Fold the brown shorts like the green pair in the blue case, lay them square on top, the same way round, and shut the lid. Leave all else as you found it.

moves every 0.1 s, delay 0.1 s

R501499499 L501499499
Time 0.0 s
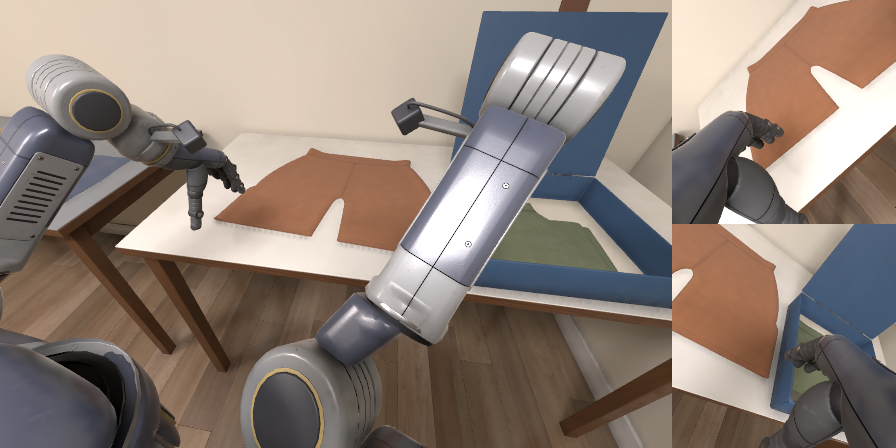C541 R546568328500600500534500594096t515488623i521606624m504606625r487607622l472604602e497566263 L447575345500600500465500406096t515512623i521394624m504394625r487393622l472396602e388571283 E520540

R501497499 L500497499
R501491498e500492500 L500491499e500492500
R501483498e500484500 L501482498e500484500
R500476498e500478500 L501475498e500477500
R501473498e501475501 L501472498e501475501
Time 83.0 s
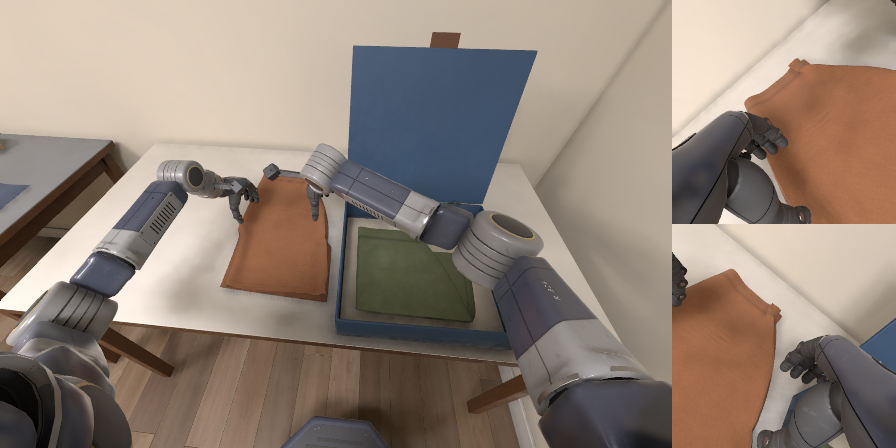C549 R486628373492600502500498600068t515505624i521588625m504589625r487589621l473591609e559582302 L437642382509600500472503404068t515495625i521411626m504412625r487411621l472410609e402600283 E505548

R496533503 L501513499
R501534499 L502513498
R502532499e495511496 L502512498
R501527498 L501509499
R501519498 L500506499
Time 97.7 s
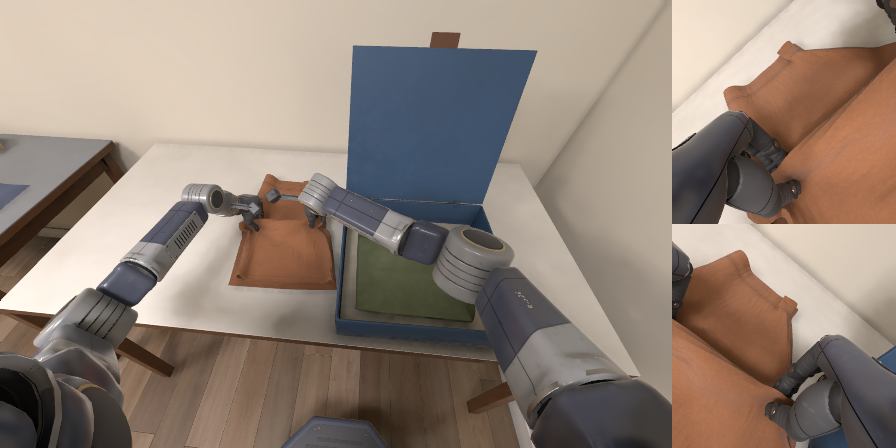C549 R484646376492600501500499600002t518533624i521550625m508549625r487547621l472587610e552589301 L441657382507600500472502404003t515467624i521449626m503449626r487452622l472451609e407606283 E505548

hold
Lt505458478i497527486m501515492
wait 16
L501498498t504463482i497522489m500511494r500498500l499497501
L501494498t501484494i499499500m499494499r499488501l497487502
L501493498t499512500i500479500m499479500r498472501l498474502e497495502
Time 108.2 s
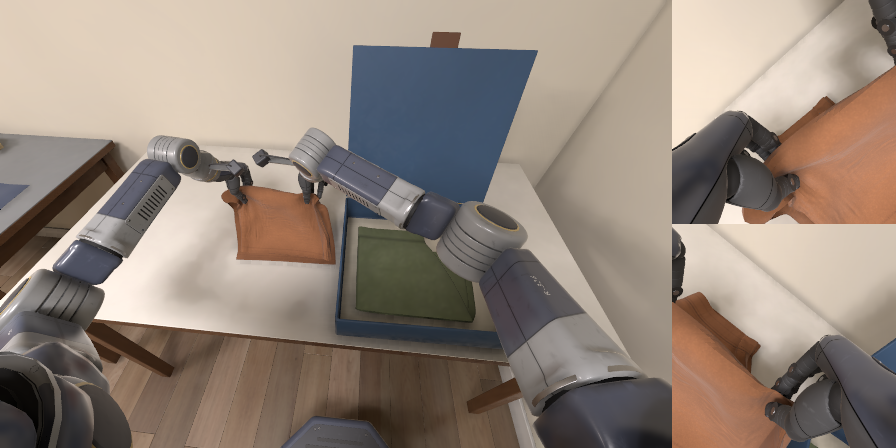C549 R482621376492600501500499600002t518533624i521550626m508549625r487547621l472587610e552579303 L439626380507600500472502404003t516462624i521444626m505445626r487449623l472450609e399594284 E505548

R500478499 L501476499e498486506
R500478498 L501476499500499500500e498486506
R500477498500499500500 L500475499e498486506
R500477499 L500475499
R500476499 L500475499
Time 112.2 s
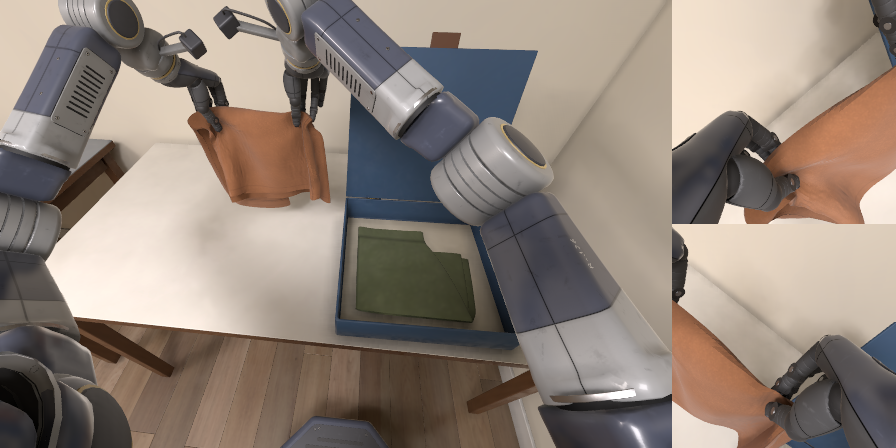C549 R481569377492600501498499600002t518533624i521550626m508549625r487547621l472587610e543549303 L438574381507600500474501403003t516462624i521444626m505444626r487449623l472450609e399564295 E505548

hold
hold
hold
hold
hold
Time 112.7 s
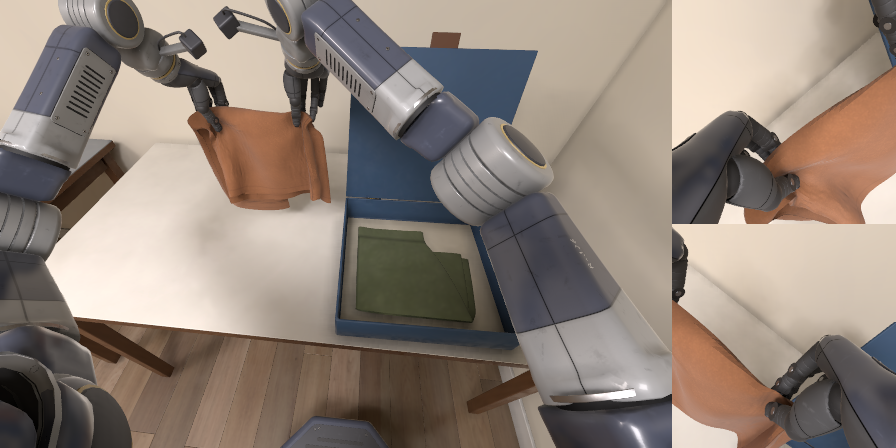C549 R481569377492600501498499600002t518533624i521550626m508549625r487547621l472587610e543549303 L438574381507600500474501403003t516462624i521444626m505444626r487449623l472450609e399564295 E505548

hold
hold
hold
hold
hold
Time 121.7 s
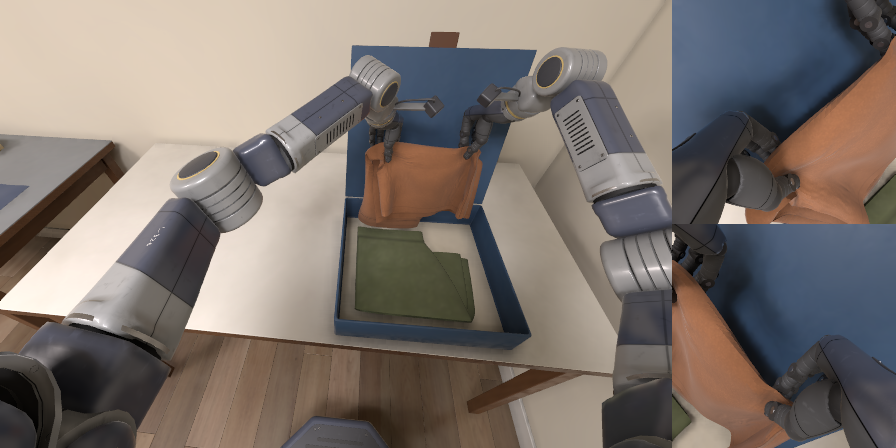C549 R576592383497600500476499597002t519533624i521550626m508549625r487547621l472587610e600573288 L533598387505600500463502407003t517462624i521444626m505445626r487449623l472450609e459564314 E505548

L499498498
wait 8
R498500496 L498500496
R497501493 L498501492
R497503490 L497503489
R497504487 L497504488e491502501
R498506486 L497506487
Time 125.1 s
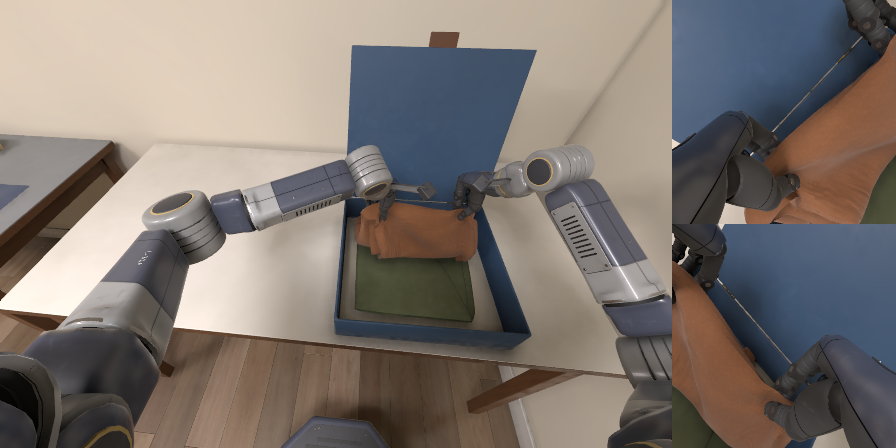C549 R574619357497600501476498597002t519533624i521550626m508549625r487547621l472587610e609599264 L530624360505600500463502407003t517462624i521444626m505445626r487449623l472450609e442582312 E505548

R499504494 L498504493
hold
R499499498
L499499499
hold
R499499499
hold
R498501497 L499501497
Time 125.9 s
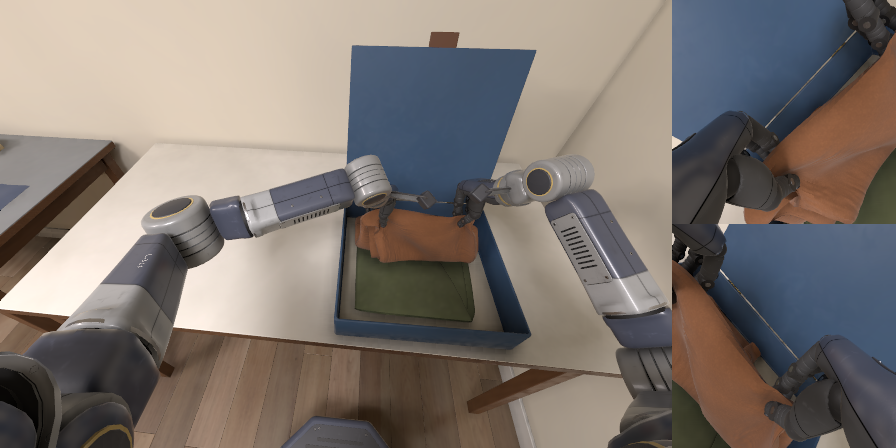C549 R574620355497600501476499597002t519533624i521550626m508549625r487547621l472587610e609600263 L530626358505600500463502407003t517462624i521444626m505445626r487449623l472450609e441583311 E505548

R498503494501500500500 L499503495501500500500
R499505491502501500500 L498504492502499500500
R499507490502501500500 L498505490502499500500
R498508488503501500500 L498507489503500500500e497502499
R497508487503501499500 L498508488503500500500
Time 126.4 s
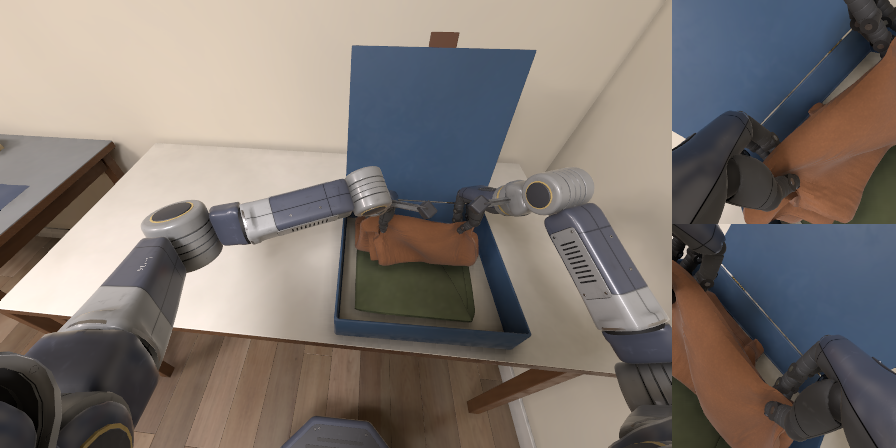C549 R573624351496600504477495597002t519533624i521550626m508549625r487547621l472587610e608605257 L530629355505600503463505407003t517462624i521444626m505445626r487449623l472450609e440585310 E505548

R497509487503501499500 L498508488503499500500
R498509487503501500500 L498509488503499501500
R498509486503501500500 L498508488503500501500
R498509486503501500500 L498507488503500500500
R498509487502501499500e495510483 L498508488503499500500
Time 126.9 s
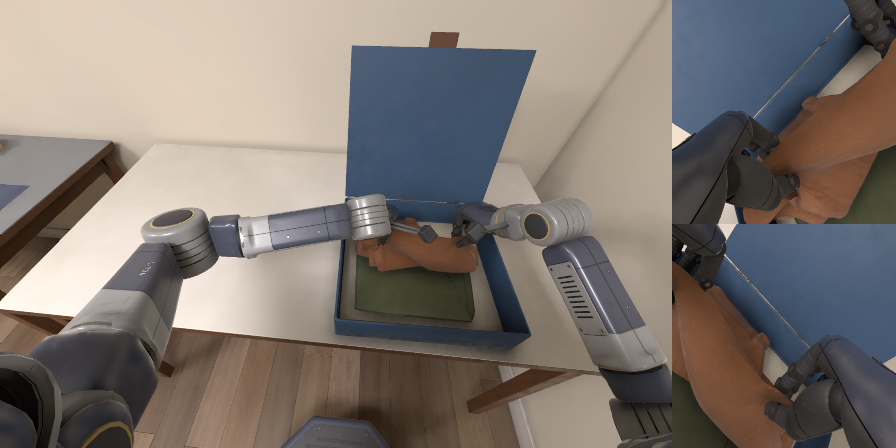C549 R573629344497599510479490597002t519533624i521550626m508549625r487547621l472587610e605613247 L529634349504600509464510407003t517462624i521444626m505444626r487449623l472450609e438588309 E505548

R498510487502501499500e495510483 L498508488503499500500
R498510486503501500500 L498507488503499500500
R498509486503501500500 L498507489503499499500
R498508487502501500500 L498506489
R498509486502501500500 L498507488502500500500
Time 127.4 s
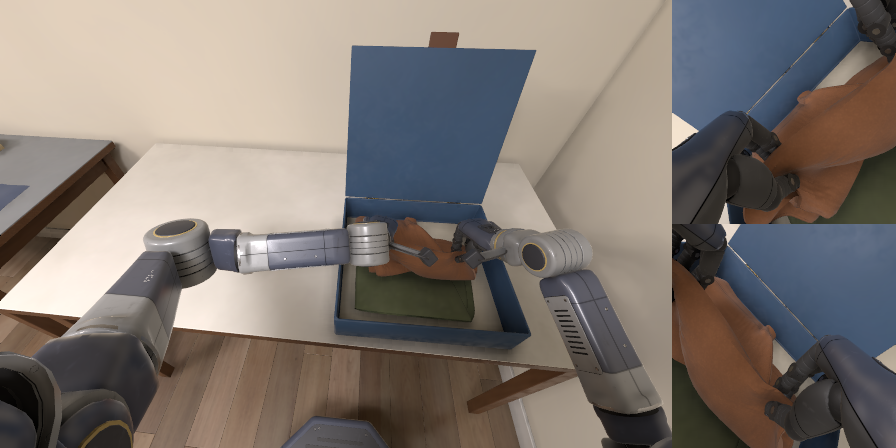C549 R572634337498599515481485597002t519533624i521551626m508549626r487547621l472587610e600620237 L529638343505599514466515407003t517462624i521444626m505444626r487449623l472450609e438592307 E505548

R498509486503501500500 L498507489503499500500
R498509487503501500500 L498507489503499500500e500504498
R498509487502502500500 L498507488503499499500e500504498
R498509486502502500500 L498506489503499499500
R498509486502501500500 L498507489502499500500
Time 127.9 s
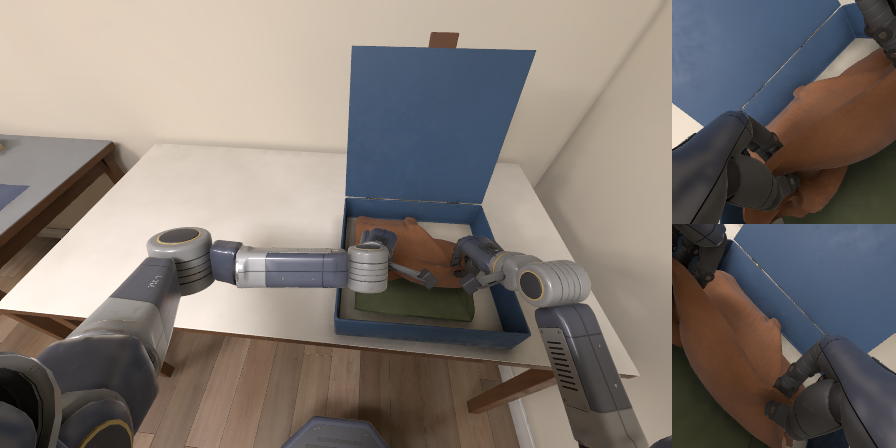C549 R572639331498598519483481597002t519533624i521551626m508550626r487547621l472587610e592626228 L528642338505598519467520408003t517462624i521444626m505444626r487449623l472450609e437595306 E505548

R498509487503500499500e481507480 L498507490502500500500
R498509487503500499500e484504479 L498507490503500500500
R498509487502500500500e496498479 L498506490
R498508489502500500500e517488480 L499506490502500500500
R499508489e531479480 L499505491502500499500
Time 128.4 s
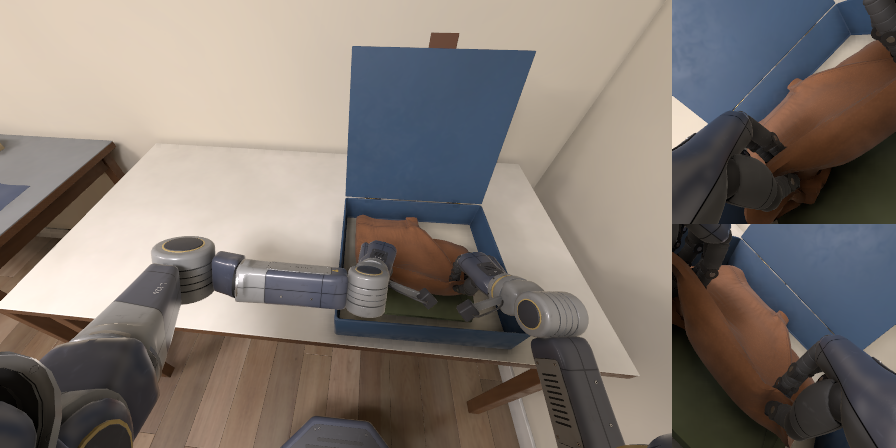C549 R571645325499597525484476596002t519533624i521551626m508550626r487547621l472587610e587627215 L528646333505597524468524408003t517462624i521444626m505444626r487449623l472450609e438599304 E505548

R499507490501500500500e526481485 L499504492502500499500
R499504493501500500500e514489490 L499503495
R499502496e506495495 L499502497
Re502498499
hold
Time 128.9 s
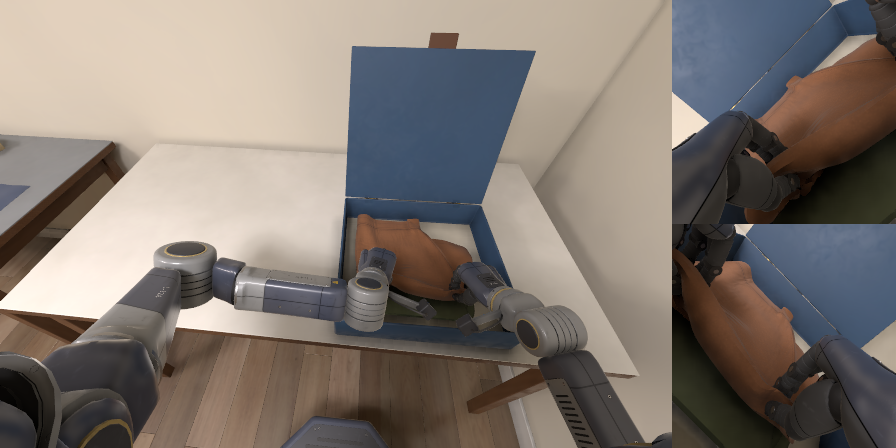C549 R571647322499597526484474595002t519534624i521551626m508550626r487547621l472587610e594621210 L528648331506597525468526409003t517462624i521443626m505444626r487449623l472450609e438600303 E505548

hold
R499499499
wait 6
R499500498e504498499 L499500498
R499501496e507495497 L499501497
R499501495e511491496 L499502495
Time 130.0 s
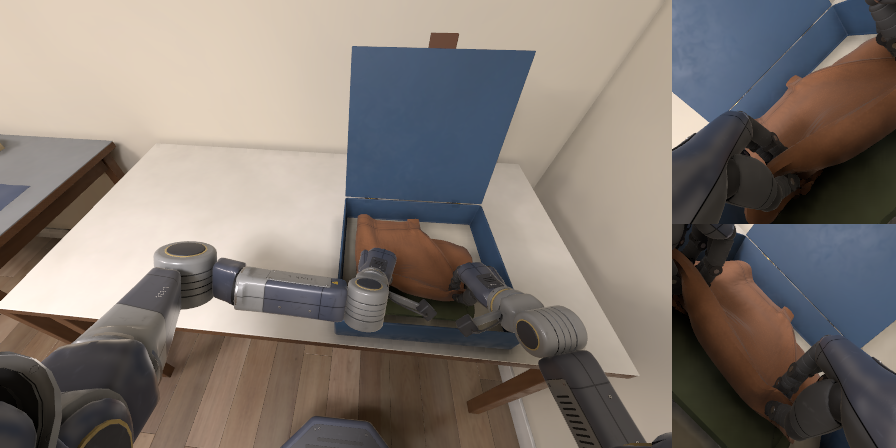C549 R571648321499597526484475595002t519534624i521551626m508550626r487547621l472587610e595620209 L528648331506597525468526409003t517462624i521443626m505444626r487449623l472450609e438600303 E505548

R500501494e514488495 L499502493
R499503492e515486495 L499503492
R499503492e515486495 L499503491
R499503492e513486495 L499503492
R499503492e511488496 L499503493
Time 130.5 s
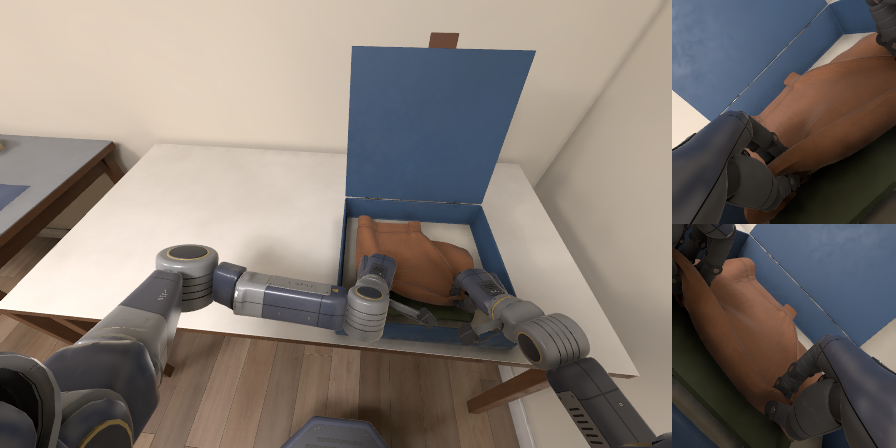C549 R571649318499597526484474595002t519534624i521551626m508550626r487547621l472587610e601614207 L528649327506597525468526409003t517462624i521443626m505445626r487449623l472450609e438601303 E505548

R499502494e508491497 L499502494
R499501496e506494499 L499501495
Re504497500
hold
L499501498
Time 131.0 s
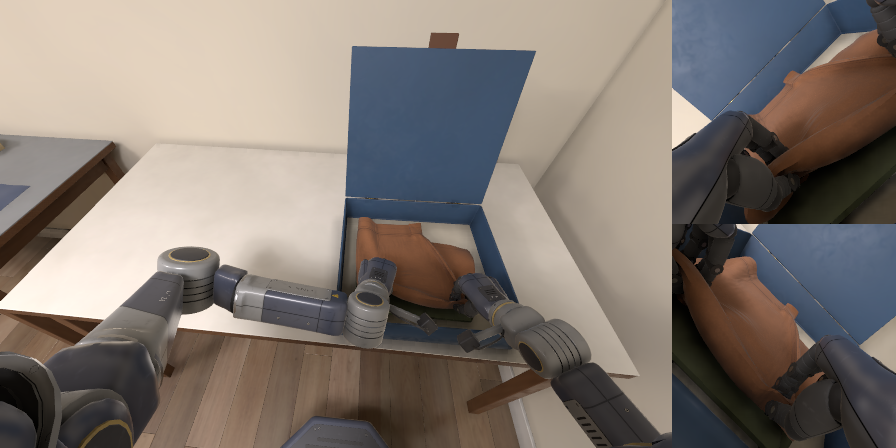C549 R571650317499597526484474595002t519534624i521551626m508550626r487547621l472587610e605610206 L528650326506596526468526409003t517462624i521443626m505445626r487450623l472450609e438602302 E505548

hold
R500501498500500500500t502539480i497475487 Lt504461478m500512494r500502499
Rt500527488i498486493m496497497r499506501l501500500e503497501 Lt501476489i499512495m499501498r499491501l497491503
Rt497502498i500509500m496514500r498521502l501497500e506495503 Lt499509501i500485501m499485501r498472502l496475503
Rt496482500i501524500m497527500r499532502l501492500e508494505 Lt498534501i500469500m500466500r500464500l500463499
R499499500499500500500t496476501i502523500m499524500r500524500l500497500 L499500499499500501500t498540500i500471500m500468500r500470498l503470496
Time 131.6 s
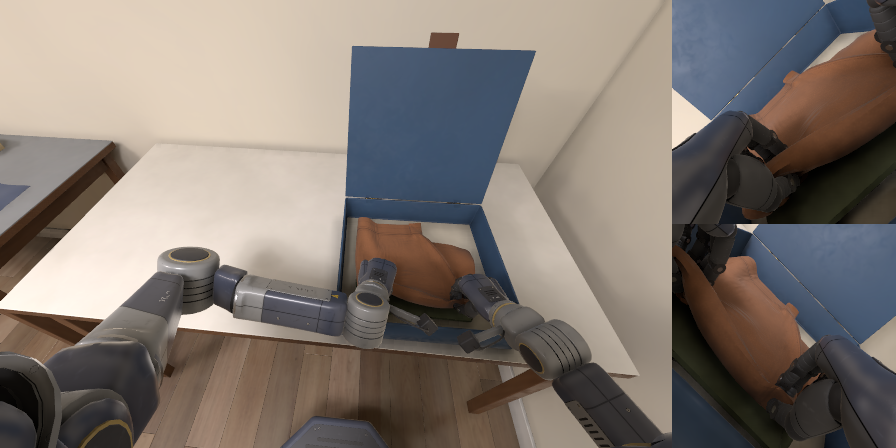C549 R571650316499597526484474595007t518535623i520557626m505558626r486560623l472585610e606608206 L528650325506597525468526409014t516465624i521435627m504435626r485431625l468432613e438602302 E505548

Rt497477501i501521499m500516500r501509499l500501499e508493507 Lt499531498i500477498m500480499r502485497
R499498500499500500500t499492500i500508499m500506499r501504498l500501499 L499498500499500500500t500511498i500491498m500493499r502493498l502492497
Rt501500500r501503499e508492506 Lt500501500l501496499
R499499499499500500500 L499499500499500500500
Re508492506 L500499500
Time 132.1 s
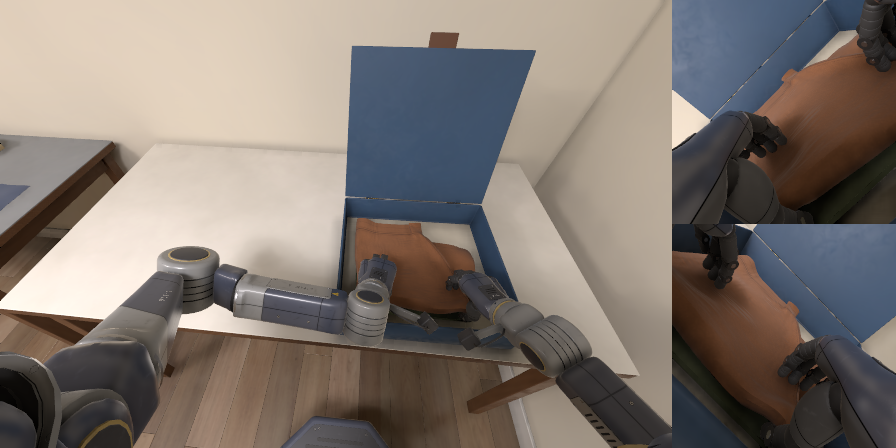C549 R571650317499597524484476596051t515513624i521580625m504579625r487579622l472582609e611605209 L528650325505597524468524408077t515500624i521408625m504408625r488408621l472406607e438602302 E505548

R499499500499500500500 L500499499499500500500
R499499500e508492507 L499499499
R499499500499500500500e508492507 L499498500499500500500
Re505494506
R499499499499500500500 L499499499499500500500
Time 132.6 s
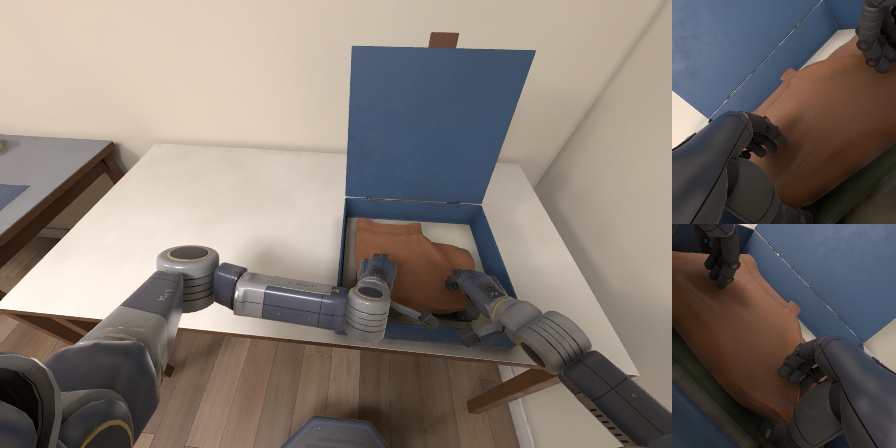C549 R570650317498598522484478596051t515514624i521580625m504580625r488580622l472582609e614601212 L528649326505597522468522408076t515499625i521407625m504408625r488407621l473407608e438602303 E505548

R500499499
R500498500499500500500 L499499499499500500500
hold
R499499500499500500500 L499499500499500500500
hold
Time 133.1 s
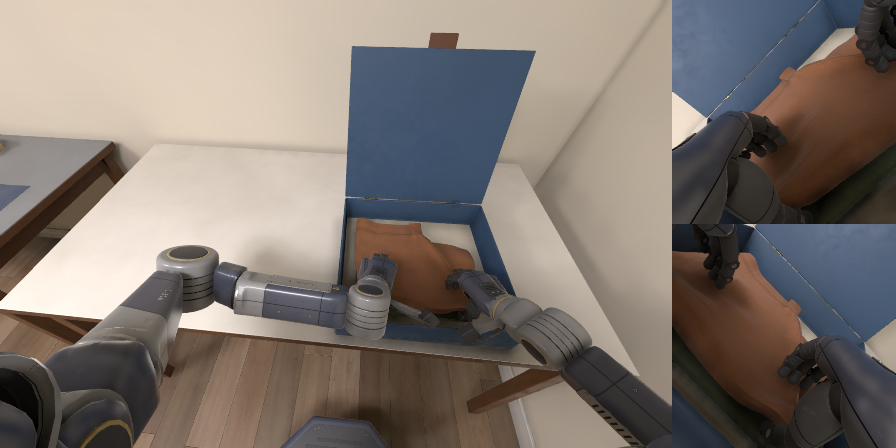C549 R571650317498598520484480597051t515514624i521580625m504580625r488580622l472582609e616599213 L528649325505598520468520408076t515499625i521407625m504408625r488407621l473407608e438602303 E505548

R499499499499500500500 L499499499499500499500
R499499499 L499499499
R499499500499500500500 L499499499499500500500
R499499500
R499499499499500500500 L499499500499500500500
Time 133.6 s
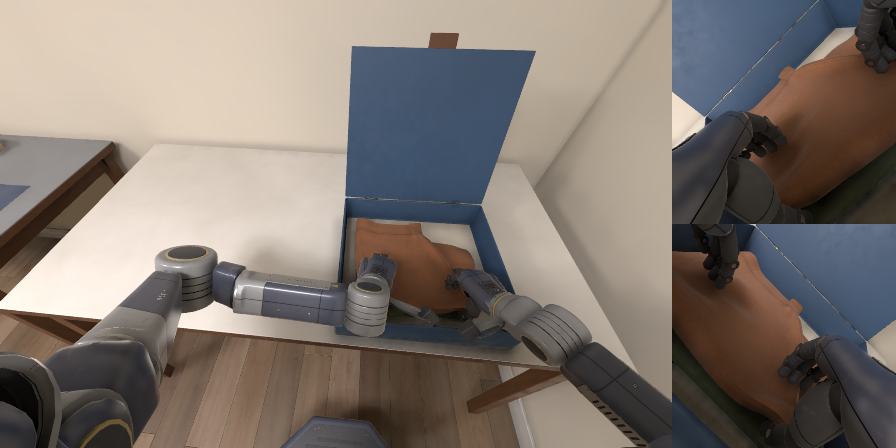C549 R571649317498598519484481597051t515514624i521580625m504580625r488580622l472582609e617599215 L528649325505598518468519407076t515499625i521407625m504408625r488407621l473407608e438602303 E505548

R499499499
hold
hold
L499499498
hold
hold
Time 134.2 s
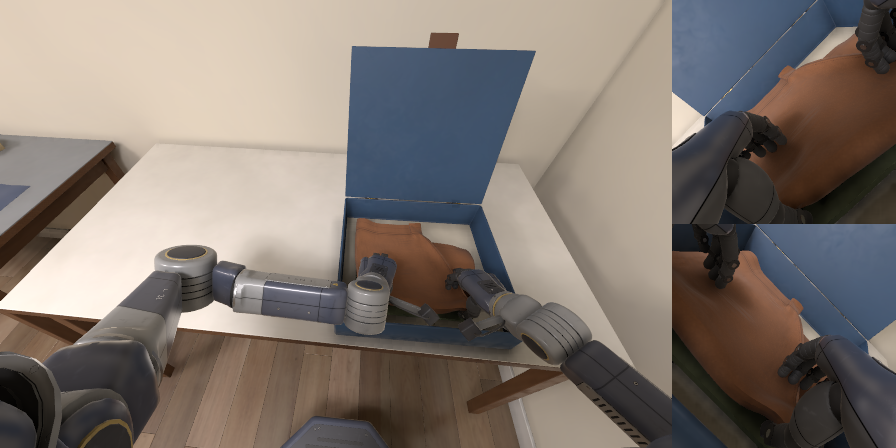C549 R571649317498598518484482597051t515514624i521580625m504580625r488580622l472582609e617598215 L528649325505598517468518407076t515499625i521407625m504408625r488407621l473407608e438601303 E505548

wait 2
R500494500498500500500 L499494499498500500500
R500488500497500500500 L499488499497500500500
R500482500495500500500 L499482499495500501500
R500477500494500500500 L499478498494500501500e501488508
R501472501496500500500 L497473499495500500500e500486508
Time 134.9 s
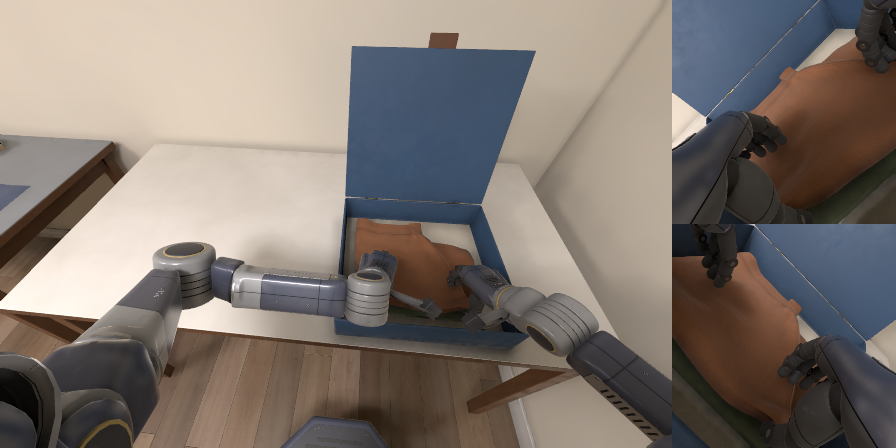C549 R571645317498599513484487598051t515514624i521580625m504580625r488580622l472582609e620594219 L528645325504599513468513406076t515499625i521407625m504408625r488407621l473407608e438600304 E505548

R502470502498500500500 L495471499497500500500e498487507
R504469503 L491470499498500500500
R507469505 L488471499498500500500
R508471506 L485475500498500500500
R508475506 L484480500498501501500
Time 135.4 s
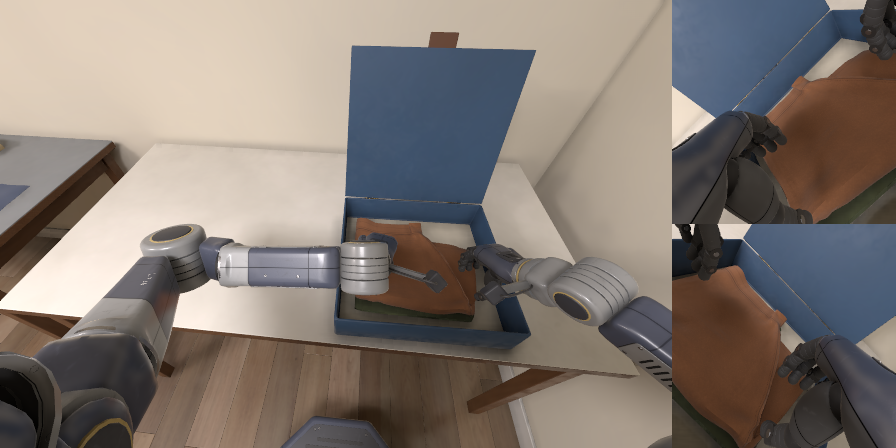C549 R573629319498600509484491598051t515514624i521580625m504580625r488580622l472582609e625582225 L524629324504600506468507406076t515499625i521407625m504408625r488407621l473407608e436593307 E505548

R507478506501501500500 L483483500499502501500
R507479506501502500500 L482485499499503501500e482491499
R507480505501502499500 L480487499499503501500e479491498
R507480505501502499500 L478487500500503501500
R507481505501502500500 L476488499499503500500
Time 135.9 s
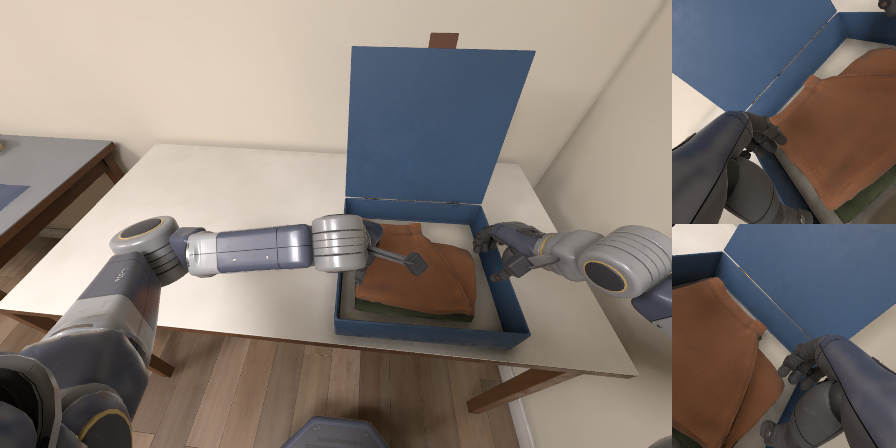C549 R578617322498599510486490598051t515514624i521580625m504580625r488580622l472582609e627575226 L515621325503600504464505407076t515499625i521407625m504408625r488407621l473407608e427589306 E505548

R507482506501502500500e502489504 L474489499499504500500
R507483506501502499500e502487505 L472490500499504501500
R507483506501502499500 L470490500499503501500
R508485506501502499500 L468491499499503501500
R508486506501502499500 L467492499499503501500e469497481
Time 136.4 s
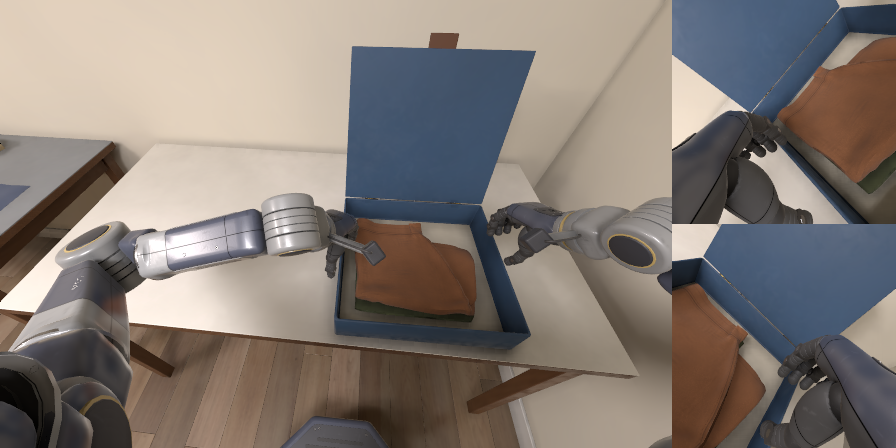C549 R583607327499599512490488599051t515514624i521580625m504580625r488580622l472582609e628569229 L499614325502600502457503410076t515499625i521407625m504408625r488407621l473407608e410587298 E505548

R507487506501502500500 L465494500499503501500e468498477
R507489506501502500500 L463495500499503501500e467501472
R507491506501502499500 L465496499499503501500e470501471
R506493505 L468497499500503501500
R505496504501501500500 L474499500500503500500
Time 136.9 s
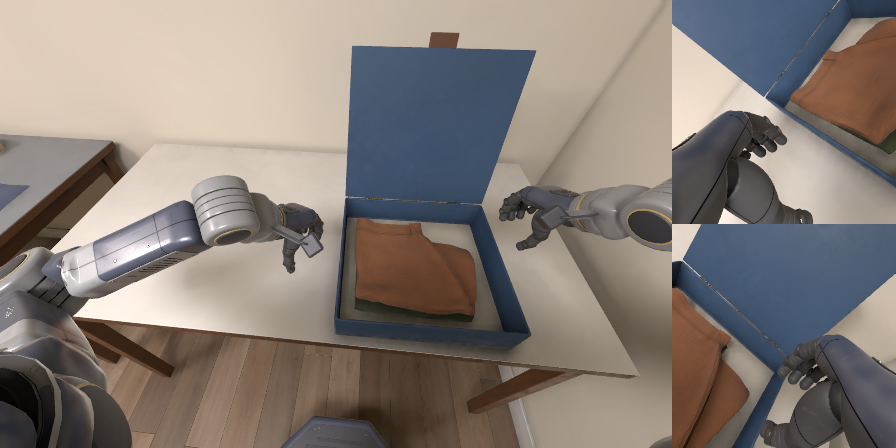C549 R587601330501599513493487599051t515514624i521580625m504580625r488580622l472582609e629566231 L481612325500600501452501412076t515499625i521407625m504408625r488407621l473407608e394587284 E505548

R504497502501501500500 L481499500
R502498501 L490500499
L497500499
hold
R500500499 L500499499500500501500
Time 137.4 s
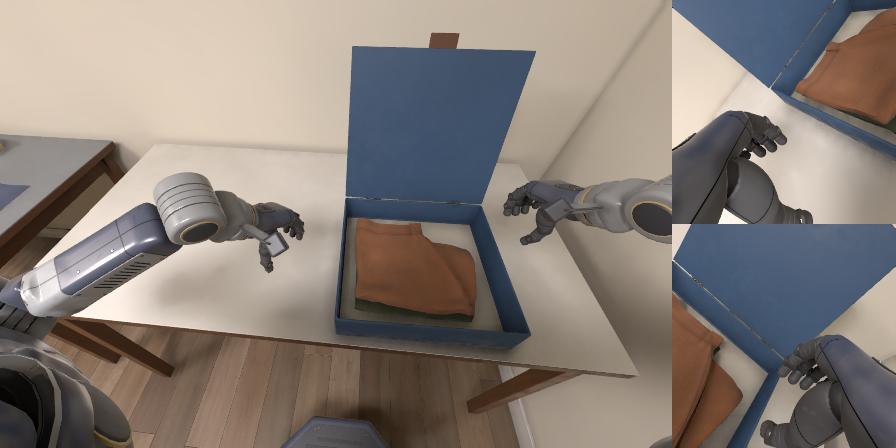C549 R589600332501599514494486599051t515514624i521580625m504580625r488580622l472582609e629566231 L474612325501600501450501413076t515499625i521407625m504408625r488407621l473407608e390589278 E505548

hold
hold
hold
hold
L500500500
L500501500
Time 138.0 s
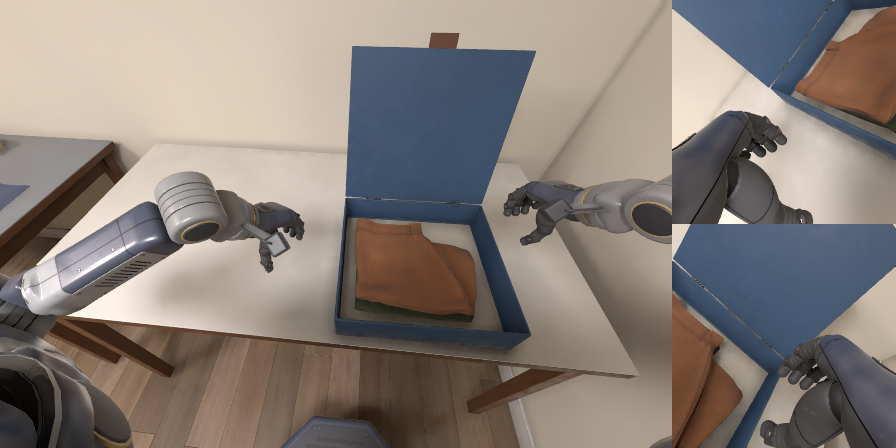C549 R589600332501599514494486599051t515514624i521580625m504580625r488580622l472582609e629566231 L474611325500600500450500413076t515499625i521407625m504408625r488407621l473407608e391588279 E505548

hold
hold
hold
R499497499 L500497499
R499491499e500490502 L500491499e500490501
R500483499e500481501 L499483499e499482500
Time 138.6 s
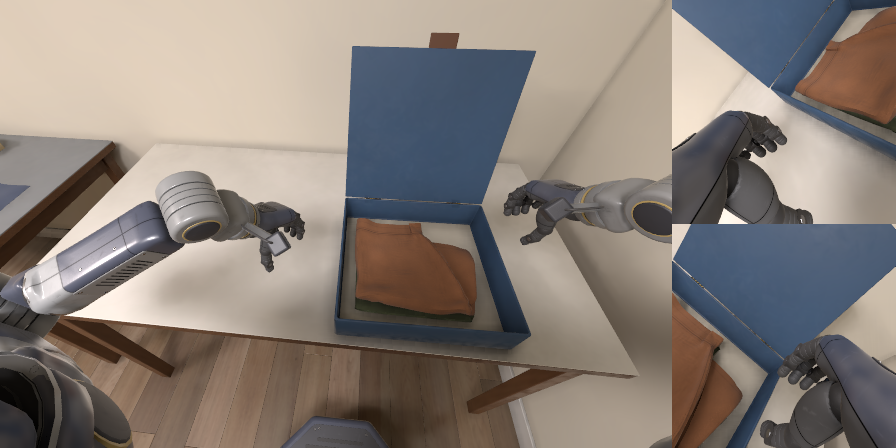C549 R589600332501599514494486599051t515514624i521580625m504580625r488580622l472582609e629566231 L474611325500600500450500413076t515499625i521407625m504408625r488407621l473407608e391588279 E505548

R500477499e500477502 L499477499e500478501
R500474498e500478502 L500475498e501478502
R499474499e500478502 L500475499e501477502
R499477499e500478502 L499477499e500478501
R499481499e500480502 L499481499e500480500
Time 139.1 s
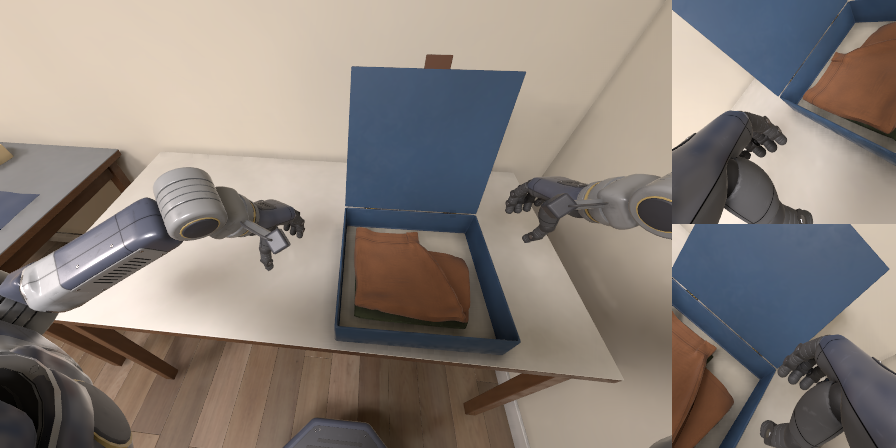C549 R589598332501599514494486599051t515514624i521580625m504580625r488580622l472582609e629566231 L474610325500600500450500413076t515499625i521407625m504408625r488407621l473407608e391588280 E505548

R500482499e500482501 L499482499e500482499
R500486499e500483501 L500486499e500484497
L500493499
R499499498
L499500499
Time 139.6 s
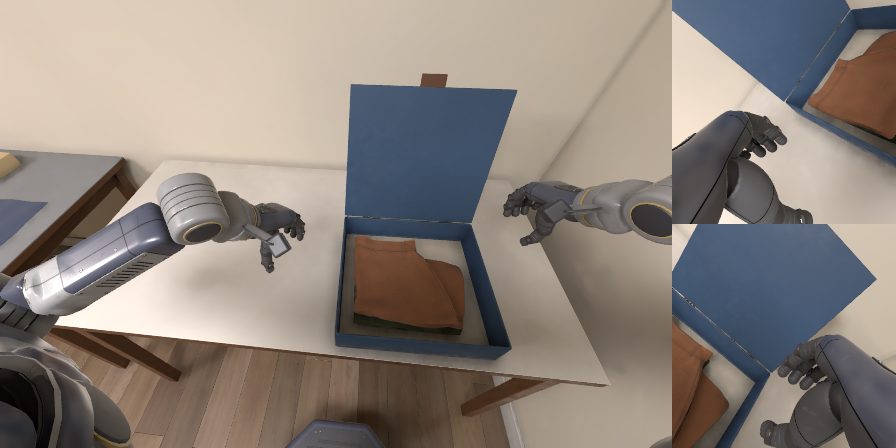C549 R589601332501599514494486599051t515514624i521580625m504580625r488580622l472582609e629566231 L474612325500600500450500413076t515499625i521407625m504408625r488407621l473407608e391588279 E505548

hold
hold
R498493503t500505500i500496500m500496500r500496500l500496500
R495488508502501500500i500495500r500495500l500495500
R492482513503501500500t500505500i500495500m500496500r500495500l500495500
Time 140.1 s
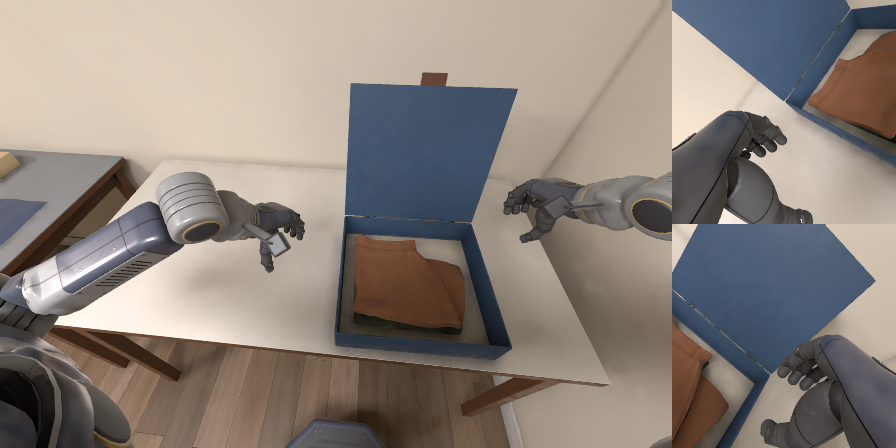C549 R588599333501599515494486599046t515516624i521578625m504577625r488578622l472579609e629565232 L474612325500600500450500413076t515499625i521407625m504408625r488407621l473407608e390588279 E505548

R491478516503501499500t500504500i500495500m500496500r500495500l500495500
R489474520504501500500t499500500i500499500m500499500
R487473523505501500500t500509499i500495500m500498500e497485525
R487473524505501500500t500502500i500498500m500498500
R487473525505502500500t501510498i500494499m500497500
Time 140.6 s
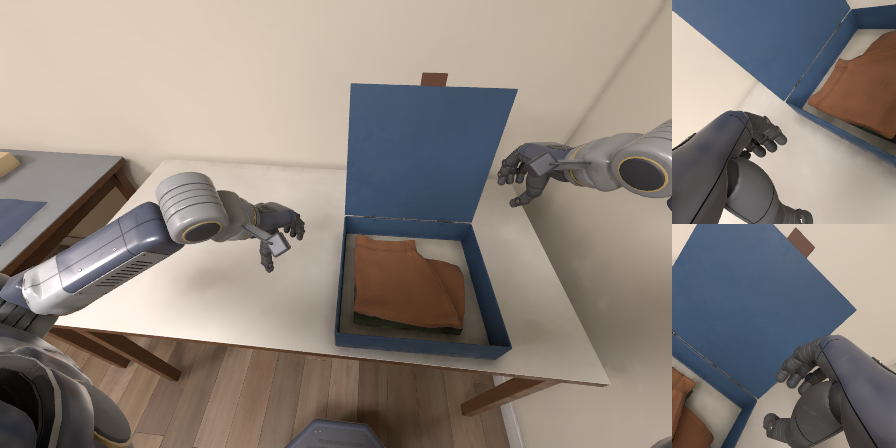C549 R583587344502598522496479598034t515524624i521571625m504573625r488572622l472574609e628559242 L474612325500600500450500413076t515499625i521407625m504408625r488407621l473407608e390588279 E505548

R488474525505502500500t500498500i500501500m500499500
R488476526505501499500
R487477526505501500500t499495501e490488526
R486477527505501500500e488488527
R487478527505502500500e487494528
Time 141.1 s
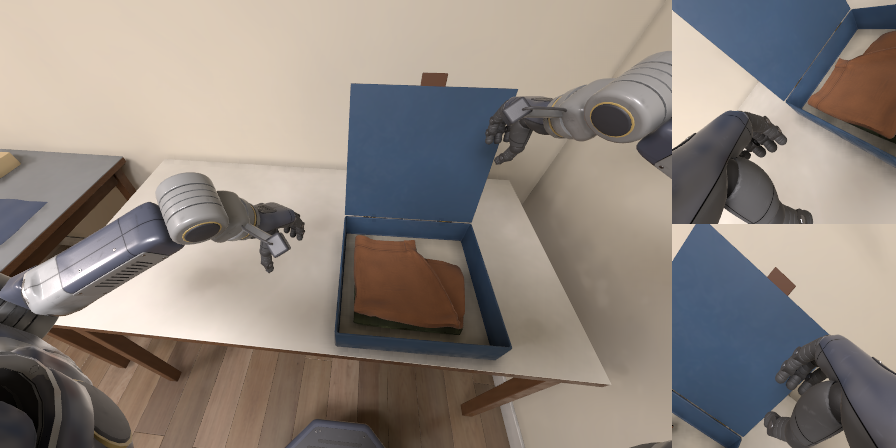C549 R576573359502595530499470596034t515523624i521571625m504572625r488572622l472574609e623553257 L474612325500600500450500413076t515499625i521407625m504408625r488407621l473407608e391588279 E505548

R487480527505502500500e486504530
R487481528505501500500
R487482528505501500500
R487483528504502500500
R486484529503502500500
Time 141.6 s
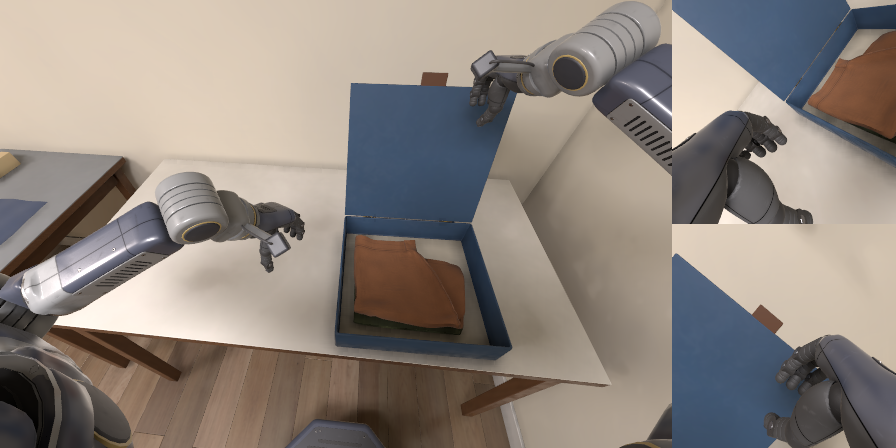C549 R568562377503593538502462593034t515522624i521571625m504572625r488572622l472574609e614550275 L474612325500600500450500413076t515499625i521407625m504408625r488407621l473407608e391588279 E505548

R486484531503502500500
R487485531503502501500e475491525
R487486531503502501500e473492525
R487486531503502500500e471493524
R487488530503502500500e471493521
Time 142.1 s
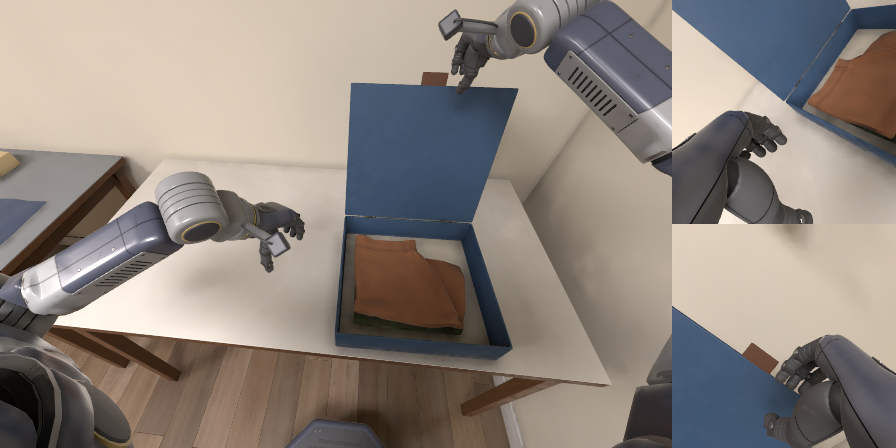C549 R562555393503591541505459591034t515522624i521571625m504572625r488572622l472574609e603546285 L474611325500600500450500413076t515499625i521407625m504408625r488407621l473407608e391588279 E505548

R489490526
R492492520502501500500
R494495514
R497497506501501500500
hold
